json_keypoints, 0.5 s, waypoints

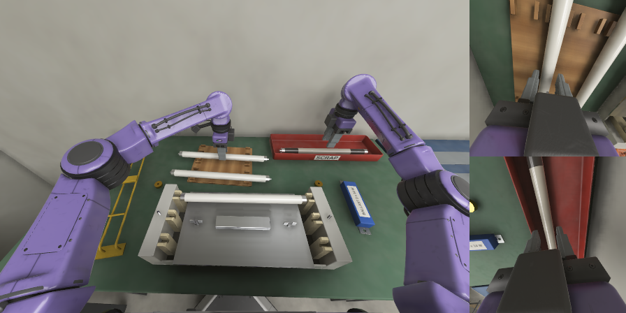R 625 -382 70, 0 0 -100, 100 -2 0, 35. L 589 47 37, 0 0 -100, -100 8 0, 36. Base. Head 0 46. Camera 131 0 489, 70 0 -72, 0 -100 0
{"right": {"points": [625.5, -382.7, 190.4, 597.8, -381.8, 70.5, 652.4, -383.0, 70.3]}, "left": {"points": [588.5, 46.8, 157.3, 560.9, 48.8, 37.3, 616.3, 44.3, 37.4]}, "base": [0.0, 0.0, 0.000], "head": [-0.001, 0.799]}

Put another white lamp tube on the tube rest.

{"right": {"points": [625.1, -382.9, 190.6, 597.4, -382.0, 70.7, 652.0, -383.1, 70.5]}, "left": {"points": [502.2, 19.7, 231.5, 472.6, 21.2, 111.5, 532.2, 17.5, 111.6]}, "head": [-0.003, 0.800]}
